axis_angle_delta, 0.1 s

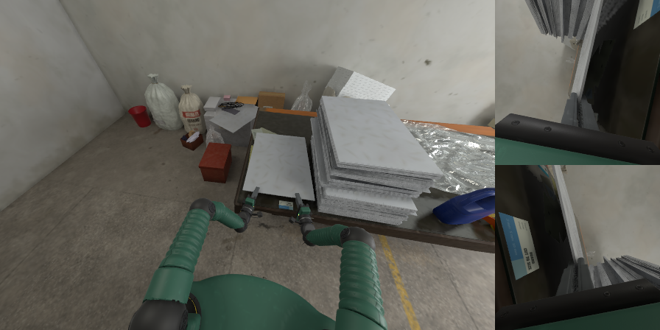R 704 -173 68, 97 23 -10, 10 0 99, 5. L 700 74 68, 98 -19 -10, -10 0 -99, 5. Base. Camera 112 15 939, 66 14 -74, 20 -98 0

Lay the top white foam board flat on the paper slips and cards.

right position: 0.2 0.0 -0.3; rotation: -0.25 0.97 -0.01 3.7; gripper: 4.1
left position: 0.2 0.0 -0.4; rotation: 0.23 0.97 -0.01 3.8; gripper: 4.1
base: 0.0 0.0 0.0
